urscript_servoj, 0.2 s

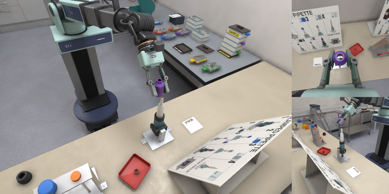R joints -13 99 96 99 -17 -55 -157, 846 133 311, 73 -7 -68, -10 -100 0, 31. Torso joints 649. Base. Camera 1156 -105 681, -59 35 -72, 49 87 3
servoj([-0.2323, 1.7332, 0.096, 0.099, -0.2951, -0.9531, -2.7409])
rq_move(172)
set_torso([0.649])
set_base([0.000, 0.000, 0.0000])

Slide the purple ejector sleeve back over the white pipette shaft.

servoj([-0.2489, 1.7047, 0.099, 0.102, -0.2966, -0.9260, -2.7368])
rq_move(255)
set_base([0.000, 0.000, 0.0003])
